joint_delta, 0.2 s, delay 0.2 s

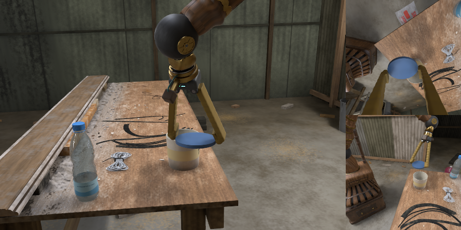R joints -50 32 96 -27 69 132, 637 533 146, 18 -45 -88, 93 37 0, 114. Camera 135 1207 462, 63 -72 -29, -76 -65 -3

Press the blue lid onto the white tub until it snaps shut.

R570497489514466429498
